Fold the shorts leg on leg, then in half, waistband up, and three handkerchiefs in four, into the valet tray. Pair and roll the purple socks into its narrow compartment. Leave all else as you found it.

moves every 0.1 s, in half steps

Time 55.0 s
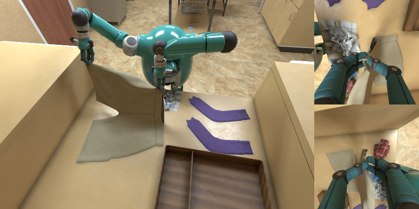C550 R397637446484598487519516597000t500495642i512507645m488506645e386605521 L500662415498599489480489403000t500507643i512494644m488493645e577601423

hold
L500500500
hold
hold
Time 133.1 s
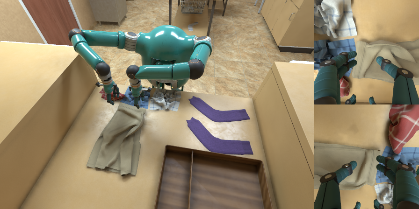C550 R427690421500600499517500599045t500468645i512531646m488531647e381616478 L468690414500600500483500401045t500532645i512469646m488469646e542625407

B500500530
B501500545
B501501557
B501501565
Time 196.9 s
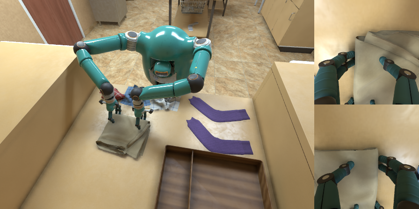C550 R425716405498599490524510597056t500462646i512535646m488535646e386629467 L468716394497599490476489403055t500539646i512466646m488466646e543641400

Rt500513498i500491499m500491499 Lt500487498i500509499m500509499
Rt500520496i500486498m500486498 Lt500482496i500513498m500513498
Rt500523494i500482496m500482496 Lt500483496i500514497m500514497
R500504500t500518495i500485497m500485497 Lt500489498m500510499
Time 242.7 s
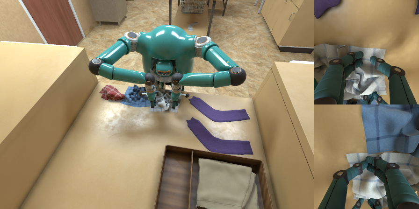C550 R487717428504600499500501600000t500494644i512506645m488507646e413639438 L523717428497600500473499404015t500517646i512485646m488484647e594638407

R501488498505500507500 L500490500504500493500t500502500i500494502m500498500
R501486494506500505500t500489501i500511501m500510500 L499488497504500493500t500505500i500492501m500496500
R503492490t500493501i500505501m500506501 L498492495t500501500i500500499m500499500
R502498492t500491501i500509501m500510501 L498498495t500508500i500495499m500493500
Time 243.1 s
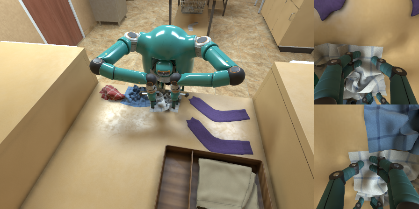C550 R487715427500600503500497600011t500485645i512514646m488513646e415638436 L523715427501600503473503404022t500520646i512478648m488481647e592637406

Rt500489500i500511500m500512500
Rt500490500m500510500
hold
hold
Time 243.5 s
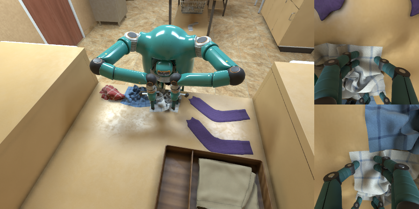C550 R487715427500600503500497600033t500474646i512524646m488524647e415638436 L523715427501600502473503404034t500526646i512475647m488476647e592637406

Ri500502500 Lm500499500
Rt500495500i500506500m500506500 Lt500505500i500495500m500494500
hold
Ri500504500
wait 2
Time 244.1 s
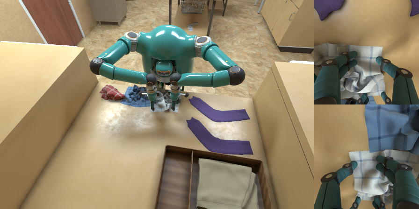C550 R487715427500600503500497600044t500469646i512530647m488530647e415638436 L523715427501600502473503404044t500531646i512470647m488470647e592637406

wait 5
R500504500 L500504500
R500508500 L500508500
R500508500 L500508500
hold
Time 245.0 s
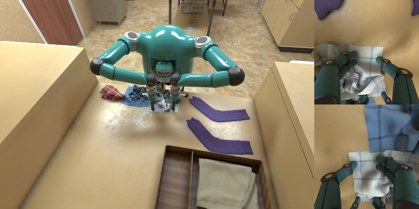C550 R487716427500600503500497600044t500469646i512530647m488530647e415639436 L523716427501600503473503404044t500531646i512470647m488470647e592638406

R500502500
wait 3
L500502500
R500504500 L500504500
R500506500 L500506500
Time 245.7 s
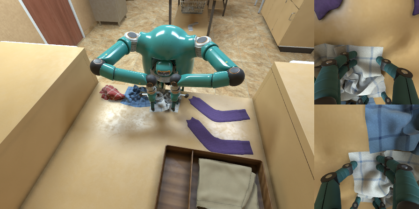C550 R487716427501600503500497600043t500469646i512530647m488530647e415639436 L523716427501600503473503404044t500531646i512470647m488470647e592638406

R500508500 L500508500
R500510500t500499500 L500510500
hold
R500508500502500501500 Li500501500
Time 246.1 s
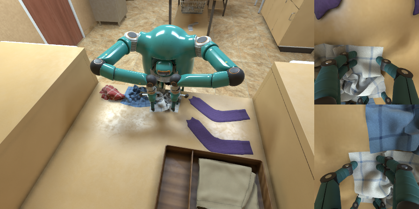C550 R487717426501600502500498600043t500470645i512530647m488530647e415639436 L523717427501600502473502404044t500531645i512470647m488470647e592638406

hold
R499506502t500498501 L500506500i500501499
hold
Rt500498501
R500506500 Li500499500m500501499
Rt500498501
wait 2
Rt500500501i500499500m500499500 Lt500500501
Rt500506499i500495499m500495499 L502506501t500493499i500505500m500504500
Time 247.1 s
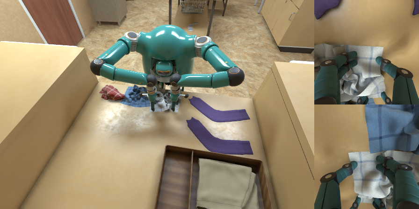C550 R487717427500600502500498600043t500470645i512530647m488530647e415639436 L523717427501600502473502404043t500530645i512470646m488471646e592638406

Rt500511497i500491498m500490498 Lt500487497i500509499m500509499
R499508502t500513497i500490498m500490498 Lt500485496i500511498m500511498
Rt500512497i500491498m500491498 L501506503t500487497i500511498m500511498
Rt500506499i500494499 L500506500t500494499i500507499m500506499
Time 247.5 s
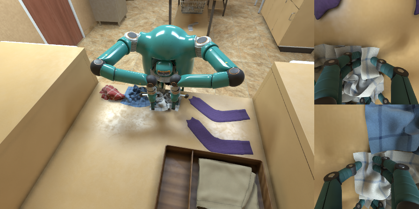C550 R487717427500600502500498600023t500481642i512521645m488521645e415640436 L523717427501600502473502404021t500518642i512479645m488479645e592639406

R500504500t500501501i500497500m500497500 Lt500499501i500503501m500502501
R500506500t500498502i500500501m500500501 L501506498t500503502i500500501
Rt500496503i500502502m500501502 Li500499502m500499502
R500508500 Lt500504502i500498501
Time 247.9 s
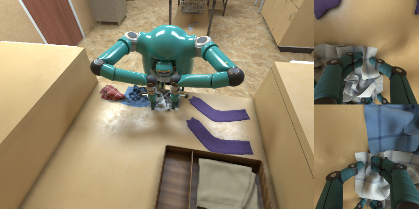C550 R487717427500600502500498600016t500484643i512517645m488517645e415640436 L523717427501600503473503404014t500515643i512483645m488484645e592639406

Rm500502501 L501508498i500498501m500498501
Rt500494502i500503501m500503501 Lt500506502i500496501m500496501
Rt500492502i500505501m500505501 Lt500509503i500494502m500494502
R500508500t500491503i500507502m500506502 Lt500510503i500493502m500493502
R498506499t500490503m500507502 L500506500t500510503i500493502m500493502
Rt500490503i500506502m500507502 Lt500511503i500493502m500492502
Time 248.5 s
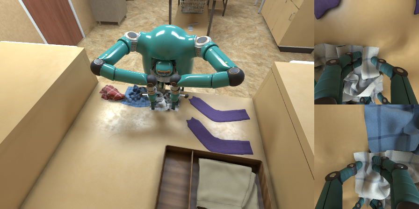C550 R487717427500600503500497600022t500481644i512521646m488521646e415639436 L523717427501600502473502404022t500519644i512480646m488480646e592639406

Rt500490503i500506501m500506501 Lt500510503i500493502
Rt500490503 Lt500510502m500494501
R498508499t500497501i500500501m500499500 L503508499t500503501i500499500m500499500
R499506497t500503500i500495499m500494499 Lt500496499i500504499m500504499
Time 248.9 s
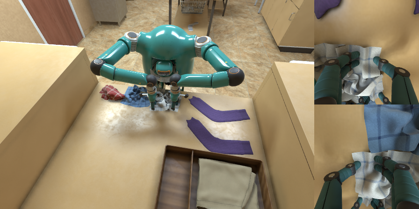C550 R487717427500600502500498600030t500478644i512525647m488525647e415639436 L523717427501600502473502404031t500524645i512476646m488475646e592638406

Rt500508498i500490498m500490498 L501506498t500490498i500507498m500508498
Rt500510497i500489497m500490497 L503506499t500486496i500511497m500512497
R499506502t500511496i500490497m500491497 L502506501t500484494i500513496m500513496
R499506502t500506499i500494499m500494499 Lt500489496m500510497
